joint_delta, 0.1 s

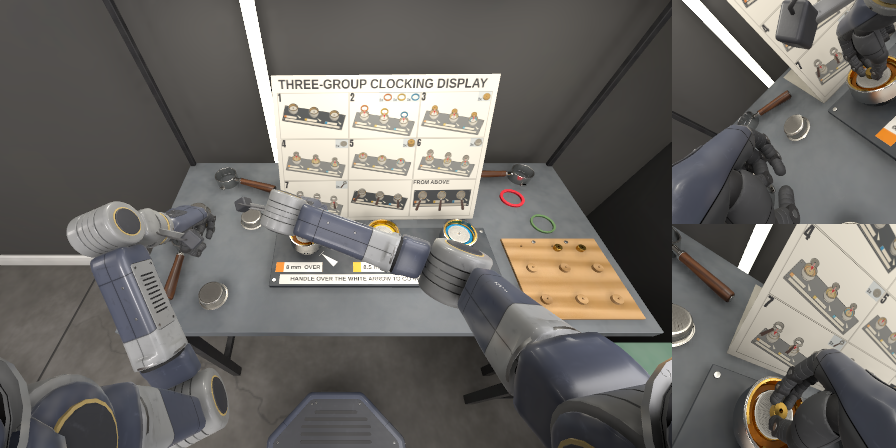R joints -9 54 -68 67 12 -87 82, 534 80 68, 0 0 -100, 97 -24 0, 10, tips 14 32 124, 24 55 125, 5 59 125, -10 43 56, -22 42 51. L joints 17 16 9 111 19 -95 -30, 456 293 121, 1 0 -100, -98 19 -1, 4, tips 18 -33 106, 18 -61 108, 7 -43 74, -10 -40 66, -21 -39 60. Torso joints 665. Base. Head 0 53. Camera 107 1 660, 60 0 -80, 0 -100 0

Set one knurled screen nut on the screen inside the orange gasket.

R381544568345501387704490t502515495i499495498m500490495r500500500l500500500 L500501500499500500500501t500500500i500500500m500499500r500500500l500500500 B500500500
